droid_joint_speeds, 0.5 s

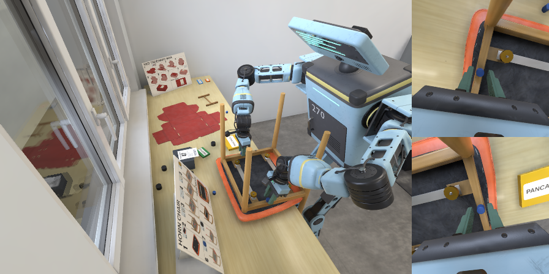R joints 103 35 -112 104 80 -68 73, 438 -159 88, 0 0 -100, -1 -100 0, 32. L joints 109 37 -123 117 57 -60 92, 435 170 88, 27 0 -96, 0 -100 0, 32. Torso joints 472. Base. Camera 807 708 945, -15 -77 -62, -97 24 -6

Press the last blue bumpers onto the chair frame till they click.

[0.06, 0.03, 0.04, 0.06, 0.05, -0.06, 0.01, 0.71, 0.06, 0.03, 0.03, 0.06, 0.07, -0.05, -0.02, 0.71, 0.000, 0.000, 0.000, 0.000]
